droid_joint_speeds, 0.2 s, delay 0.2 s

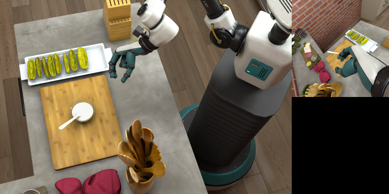R joints 12 139 102 -77 63 -40, 454 -412 1293, 76 12 -64, -15 -93 -35, 28, tips 15 26 124, 23 69 125, 6 69 125, -10 40 66, -21 39 59. Torso joints 321. Camera 992 -88 2364, -43 -17 -89, -49 87 6

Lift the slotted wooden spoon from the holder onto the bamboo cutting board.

[-0.17, -0.11, -0.21, 0.35, -0.41, -0.87, 0.69, 0.000, 0.000, 0.000, 0.000, 0.000, 0.000, 0.000, 0.000, 0.000, 0.000, 0.000, 0.000, 0.000, 0.000, 0.000, 0.000]
